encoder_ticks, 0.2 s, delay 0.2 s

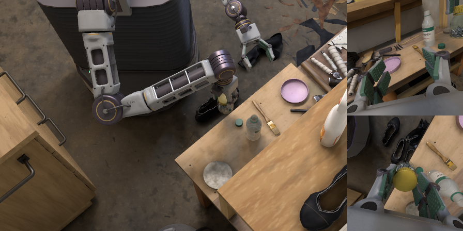R joints 3 55 -1 115 -121 106 146, 458 -427 564, 1 0 -100, 83 -56 0, 48. L joints 44 12 -80 75 -66 1 -67, 582 -243 500, 42 -88 -21, -90 -43 0, 82. Torso joints 27. Camera 535 -1173 2081, -15 40 -90, 99 9 -13
2083,2678,2039,3358,670,3250,3705,48,2553,2181,1140,2898,1295,2059,1283,82,27

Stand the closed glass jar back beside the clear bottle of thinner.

2099,2753,2051,3229,727,3189,3702,36,2555,2184,1136,2901,1296,2057,1285,82,26
